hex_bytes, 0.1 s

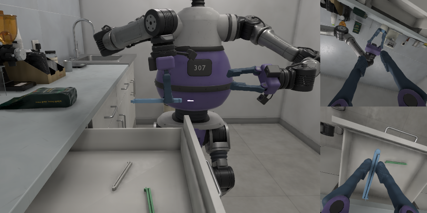R 23 188 659, 10 99 0, 4 -1 -100, 11. L 221 142 691, -100 0 -5, 4 62 -78, 32. Camera 431, 0 31 95, 100 0 0

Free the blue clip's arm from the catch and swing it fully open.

88278B7C382F804632FFF7F788388F76A6DC63FADD
